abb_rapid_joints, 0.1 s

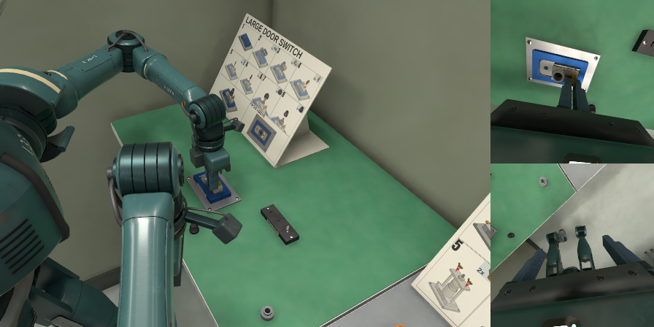R joints 88 31 -61 120 -77 115 -88, 336 -103 229, 0 0 -100, 0 -100 0, 110. L joints 85 67 -93 119 -96 84 78, 385 283 50, 0 0 -100, 43 -90 0, 5. Torso joints 381. Base. Camera 415 -424 721, 5 76 -65, 100 -6 1
T_ROB_R: MoveAbsJ [87.8,30.8,-60.6,120.0,-76.8,115.1,-88.3], vmax, fine, tool0;
T_ROB_R: g_MoveTo 110.0;
T_ROB_L: MoveAbsJ [84.6,67.3,-93.1,119.1,-95.8,83.9,78.0], vmax, fine, tool0;
T_ROB_L: g_MoveTo 4.7;
Set_torso [380.6];
Set_base [0.0,0.0,0.0];

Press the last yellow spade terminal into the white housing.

T_ROB_R: MoveAbsJ [87.8,30.7,-60.7,119.8,-76.8,115.2,-88.4], vmax, fine, tool0;
T_ROB_L: MoveAbsJ [84.1,67.1,-93.4,118.8,-96.1,83.4,77.8], vmax, fine, tool0;
T_ROB_L: g_MoveTo 0.0;
Set_base [0.3,-0.1,0.0];
